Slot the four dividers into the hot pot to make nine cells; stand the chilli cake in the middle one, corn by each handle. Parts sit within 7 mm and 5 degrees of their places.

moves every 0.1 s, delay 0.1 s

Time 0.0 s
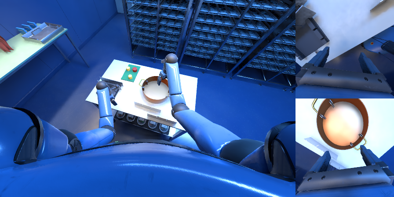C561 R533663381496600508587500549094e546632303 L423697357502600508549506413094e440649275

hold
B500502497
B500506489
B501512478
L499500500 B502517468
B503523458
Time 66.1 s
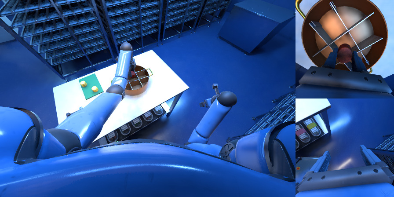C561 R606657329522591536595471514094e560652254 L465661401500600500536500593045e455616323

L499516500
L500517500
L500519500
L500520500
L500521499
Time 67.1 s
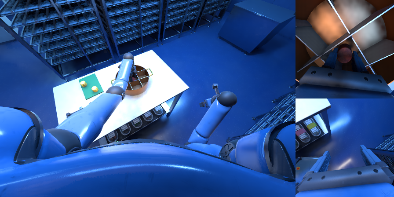C561 R606657329522591536595471514094e560652254 L464681401500600499536501593045e455617322

L500504500
hold
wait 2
L500500500500500500513
hold
hold
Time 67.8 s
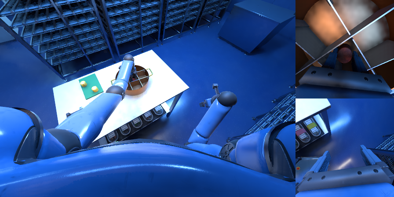C561 R606657329522591536595471514094e560652254 L464683401500600499536501593045e455616323

hold
hold
hold
L500493499
L500479499
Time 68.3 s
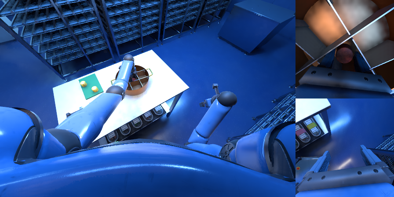C561 R606657329522591536595471514094e560652254 L464683401500600499536501593058e455616322

L499465500
L497455499
L485457498498501501500
L467469496496503503500
L453481494494504504503
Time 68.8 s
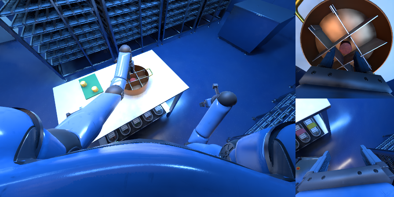C561 R606657329522591536595471514094e560652254 L459663401499600498537502593058e454616323

L446491493495505506500
L444497493496505508500
L445500491498505509500
L445499489500505509504
L446499487502505510500
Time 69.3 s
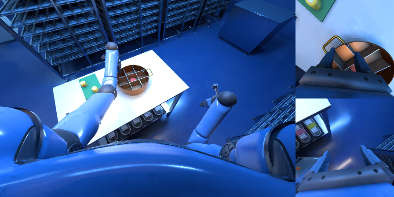C561 R606657329522591536595471514094e560652254 L430660396485599492545513589065e444616323

L447500484504505510500
L448500482506506509500
L448500480507506508505
L450500479509505507500
L453503478510505505500
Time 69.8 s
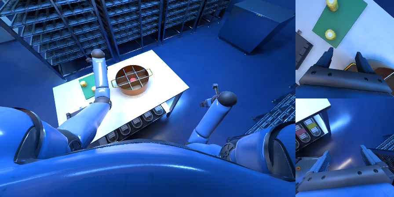C561 R606657329522591536595471514094e560652254 L401659387469595505551512585070e435628312

L455508478511506504500
L462514482510505503500
L473520488507504501500
L485519493504502500500
L494513497502501501500
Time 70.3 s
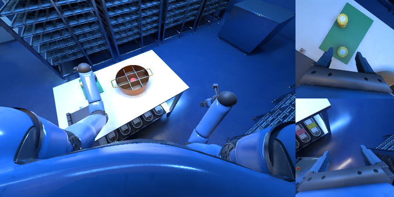C561 R606657329522591536595471514094e560652255 L381667378467591524558500581070e429639295

L499507499
hold
hold
hold
hold
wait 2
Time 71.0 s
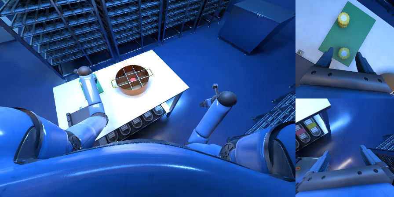C561 R606657329522591536595471514094e560652254 L381669377466591525559500581070e429641292

L500499500
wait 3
L500508501
L500518501500500499493
L500524500
L500525500
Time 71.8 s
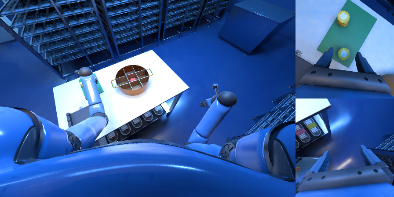C561 R606657329522591536595471514094e560652254 L381673378466591525559500581070e429641292

L501521500
L501514499
L500506500
L500502500
hold
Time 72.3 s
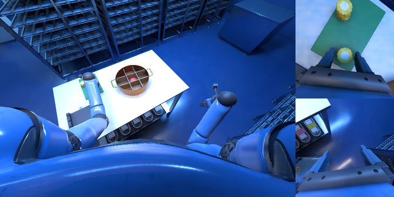C561 R606657329522591536595471514094e560652254 L381682378467591525559500581063e430642290

L500499500501500500475
hold
hold
hold
hold
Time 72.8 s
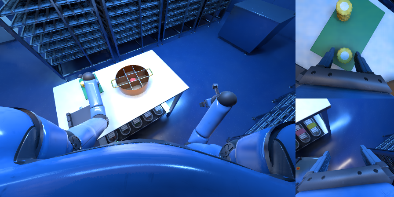C561 R606657329522591536595471514094e560652254 L381682378467591525559499581056e430642290

hold
hold
hold
L500491500
L501481500
L504470501499501500500
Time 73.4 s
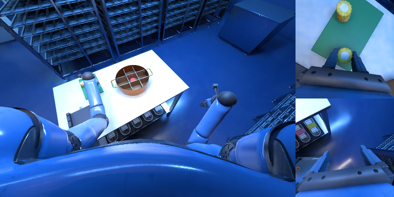C561 R606657329522591536595471514094e560652254 L381680378467591525559499581044e430642290

L510463502499503500500
L523463505500506500500
L537469509500509500500
L545476511499511501500
L549481512500511500500
